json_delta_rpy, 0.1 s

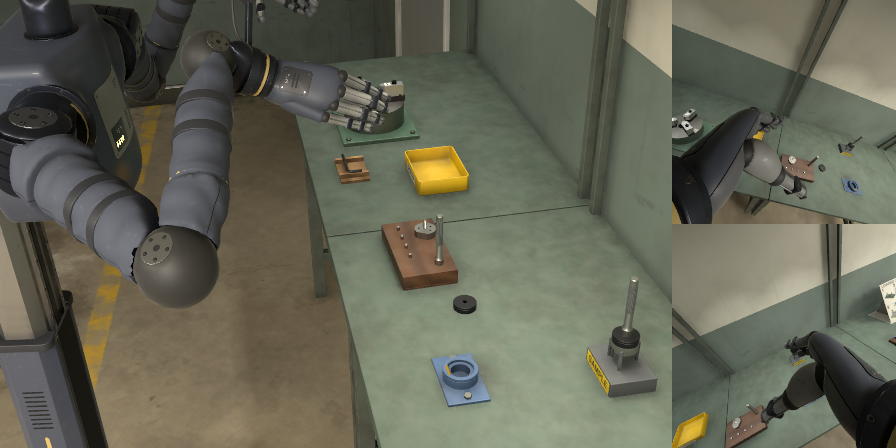R 482 -98 510, 43 68 -60, 86 -50 4, 96, tips 15 -12 123, 21 106 124, 4 106 125, -13 107 122, -28 104 102. L 369 396 480, 45 -68 -58, -83 -56 1, 96, tips 15 12 123, 21 -106 124, 4 -106 125, -13 -107 122, -28 -104 102. Base. Camera 497 -1278 1023, -3 85 -53, 100 0 -5

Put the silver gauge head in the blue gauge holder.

{"right": {"position": {"x": 0.1, "y": -0.5, "z": -0.7}}, "base": {"forward": 22.5, "left": -0.4, "turn_left": -2.2}}
